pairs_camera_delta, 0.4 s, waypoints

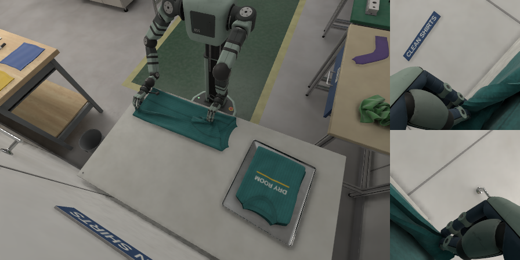R -397 -157 1263, -29 92 28, -33 17 -93, 0, tips 12 33 105, 18 45 106, 2 43 106, -10 39 102. L 87 -67 1169, -27 91 33, 35 -22 91, 0, tips 11 -32 104, 18 -43 106, 3 -43 105, -11 -38 102. Base. Camera 1859, -8 -46 -89

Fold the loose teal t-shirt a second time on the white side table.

R: position x=+1 y=-1 z=+0 thumb thumb_x=+6 thumb_y=+37 thumb_z=-23 index index_x=-3 index_y=-25 index_z=-13 middle middle_x=+2 middle_y=-13 middle_z=-8 ring ring_x=+0 ring_y=+1 ring_z=+0 | L: position x=-1 y=+3 z=+0 rotation rx=+0.2 ry=+0.1 rz=-0.1 thumb thumb_x=+6 thumb_y=-35 thumb_z=-21 index index_x=-3 index_y=+24 index_z=-13 middle middle_x=+1 middle_y=+12 middle_z=-7 ring ring_x=+0 ring_y=+0 ring_z=+0 | base forward=+0 left=+0 turn_left=+0.0
